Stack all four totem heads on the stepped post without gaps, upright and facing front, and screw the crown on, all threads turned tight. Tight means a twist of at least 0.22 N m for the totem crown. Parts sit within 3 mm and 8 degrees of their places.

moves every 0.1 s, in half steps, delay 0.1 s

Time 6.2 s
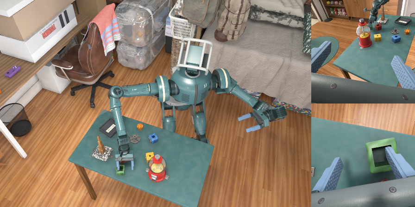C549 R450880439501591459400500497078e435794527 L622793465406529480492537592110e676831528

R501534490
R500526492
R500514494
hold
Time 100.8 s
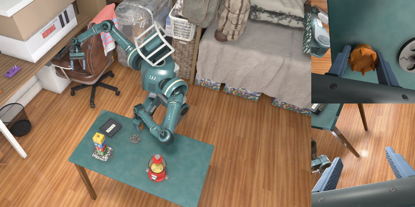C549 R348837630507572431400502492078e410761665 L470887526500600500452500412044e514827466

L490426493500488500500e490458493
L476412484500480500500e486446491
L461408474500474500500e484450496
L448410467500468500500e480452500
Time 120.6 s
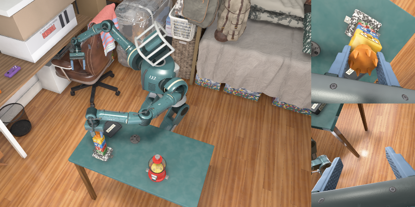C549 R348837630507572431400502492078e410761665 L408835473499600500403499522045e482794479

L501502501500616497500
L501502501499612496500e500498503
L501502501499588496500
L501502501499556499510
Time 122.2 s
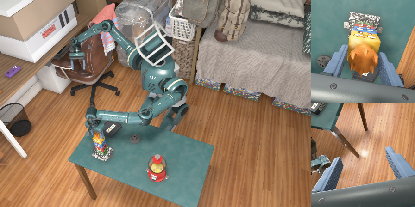C549 R348837630507572431400502492078e410761665 L409835473500600500407500536053e482794479

L500500500499386501500
L500500500500386500500
L500500500500386500500e497496503
L500500500499386501500
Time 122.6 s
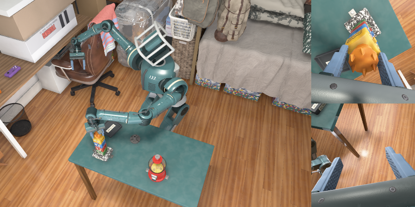C549 R348837630507572431400502492078e410761665 L409835473500600500409500458053e482794480

L500500500500386503500
L500500500500386503500
L500500500501386501500e500496500
L500500500500386500500
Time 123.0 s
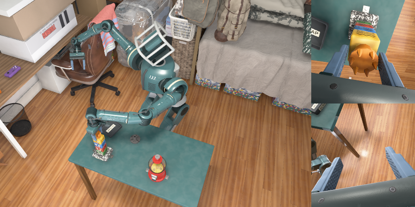C549 R348837630507572431400502492078e410761665 L409835473500600500469500405053e482794479

L500500500500386500500
L500500500500386503500
L500500500500386503500e503498497
L500500500499386501500
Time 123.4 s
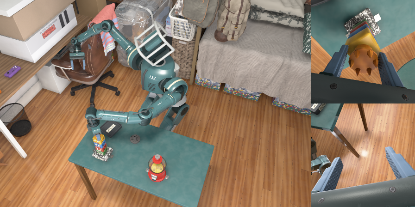C549 R348837630507572431400502492078e410761665 L408836473500600500547500412053e482794480

L500500500500388500500
L500500500501388501500
L500500500500386503500e501496499
L500500500499386501500
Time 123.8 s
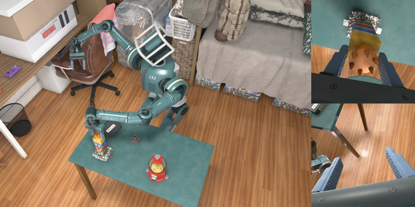C549 R348837630507572431400502492078e410761665 L408835473500600500596500473053e482794480

L500500500499386501500
L500500500501390501500
L500500500501406501500e500496500
L500500500500428500500
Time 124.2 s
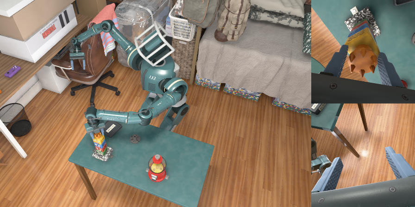C549 R348837630507572431400502492078e410761665 L408836473500600500586500551053e482794480

L500500500499460501500
hold
L501500499500498500500
L500500500500500500480
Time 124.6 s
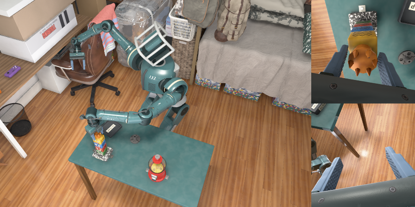C549 R348837630507572431400502492078e410761665 L408836473500600500564500577053e482794479

hold
hold
hold
hold
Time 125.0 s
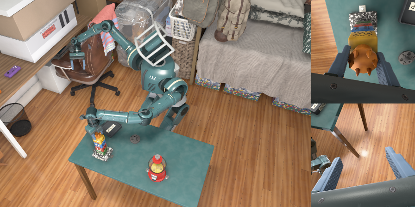C549 R348837630507572431400502492078e410761665 L408836473500600500564501577045e482794479

hold
L501500501501524499500
L501500501501550499500
L501500501500578497500
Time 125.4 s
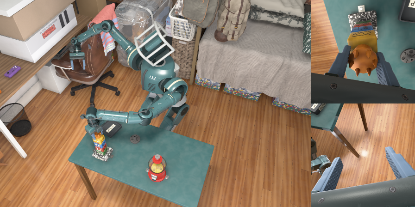C549 R348837630507572431400502492078e410761665 L408836473499600500572501569044e482794479

L500500500500596497500
L500500500500608497500
L500500500501608496500e499494504
L500500500501608496500
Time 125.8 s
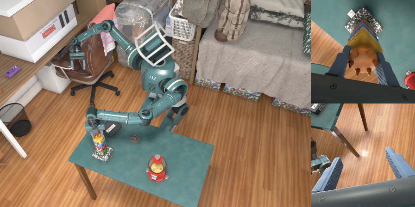C549 R348837630507572431400502492078e410761665 L408836473499600500600501508044e482795479

L500500500499608496500
L500500500499608496500
L500500500499610496500
L500500500499610496500e499496504
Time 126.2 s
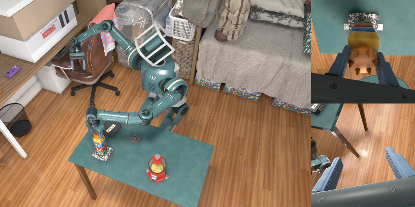C549 R348837630507572431400502492078e410761665 L409836473499600500577501436044e482794479

L500500500499608499500
L500502500499608499500
L500502500497608497500
L500502500497610497500e497496503
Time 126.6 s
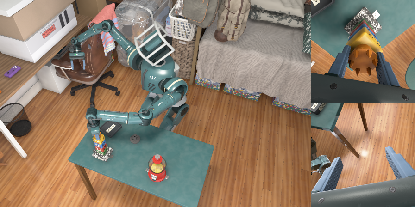C549 R348837630507572431400502492078e410761665 L409836473499600501511501401044e482794479

L500502500499610499500
L500502500499610499500
L500502500499608499500
L499502501499608499500
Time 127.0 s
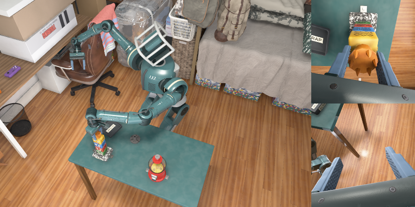C549 R348837630507572431400502492078e410761665 L409836473500600501438501422044e482794480

L499502501499608499500e503496500
L499502501500608500500
L500502503501608499500
L501502501501610499500
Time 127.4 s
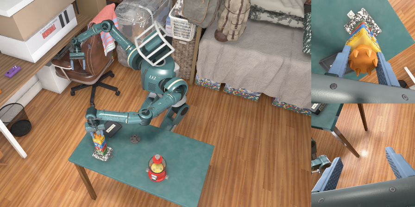C549 R348837630507572431400502492078e410761665 L408836473500600500401500487044e482794479

L501502501500608497500
L501502501500600497500e501496501
L501502501500592497500
L501502501500580497500
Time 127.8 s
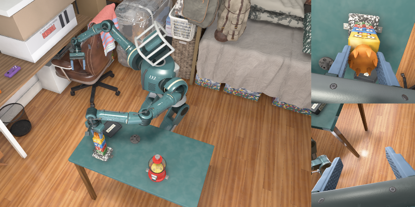C549 R348837630507572431400502492078e410761665 L408836473499600500417499556045e482794479

L501502501499568499500
L500502500500556500500
L499502499500544500500
L497502500500528500500
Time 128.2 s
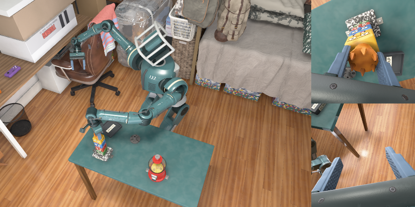C549 R348837630507572431400502492078e410761665 L409836473500600500448500585045e482794479

hold
hold
L500502500500502500519
hold
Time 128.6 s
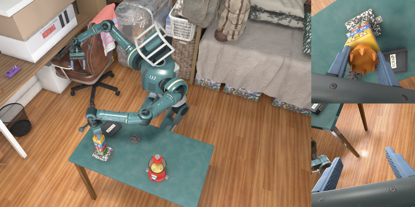C549 R348837630507572431400502492078e410761665 L409836473500600500455500589045e482794480

hold
hold
L500496500
L500486500
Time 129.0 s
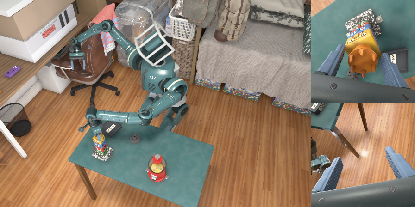C549 R348837630507572431400502492078e410761665 L409836473500600500456500590064e482795479

L501470501
L506448503
L516434507
L535434519e527462485
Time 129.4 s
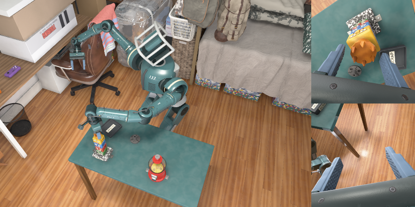C549 R348837630507572431400502492078e410761665 L409828474500600500456500590064e482792480

L559444529
L575462536e565474458
L576478537e571474461
L561490530e558472473
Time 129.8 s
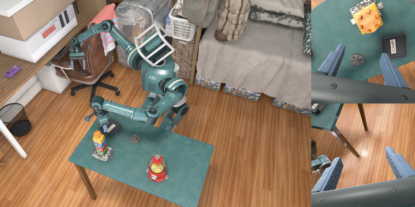C549 R348837630507572431400502492078e410761665 L421818480500600499456501590064e491786475

L539496520e537482486
L518500510
hold
hold
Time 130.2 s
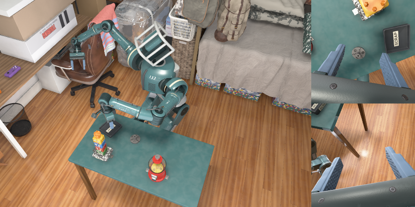C549 R348837630507572431400502492078e410761665 L429817484500600499456501590064e500782471

hold
hold
hold
hold
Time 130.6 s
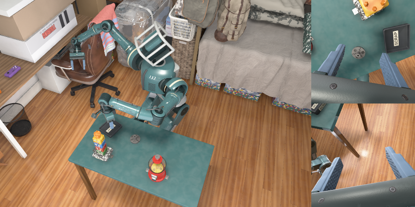C549 R348837630507572431400502492078e410761665 L429817484500600500456500590064e499782471

hold
hold
hold
hold
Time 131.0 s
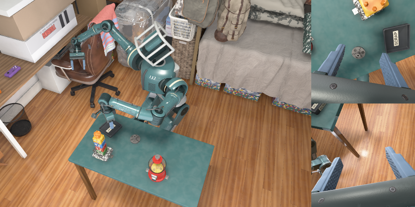C549 R348837630507572431400502492078e410761665 L429817484500600500456500590064e499782471

done
